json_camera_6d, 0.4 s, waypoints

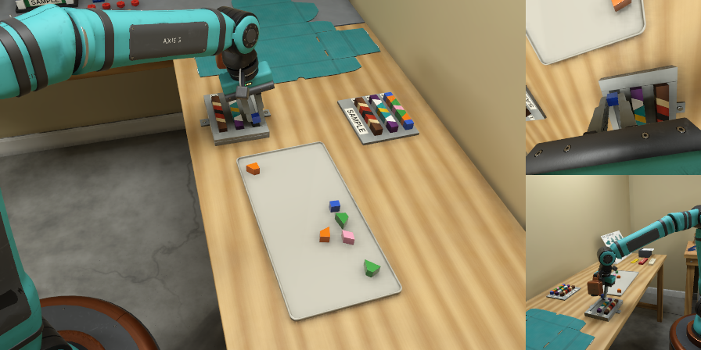R -19 -144 1107, 17 65 74, -96 29 -3, 18. Camera 758, 0 -69 -73
{"arm": {"position": [-0.019, -0.144, 1.107], "rotation": [0.231, 0.707, -0.669, -0.957, 0.288, -0.027], "gripper": 0.018}}

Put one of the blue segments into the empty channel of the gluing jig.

{"arm": {"position": [-0.019, -0.136, 1.115], "rotation": [0.231, 0.707, -0.669, -0.957, 0.288, -0.027], "gripper": 0.013}}
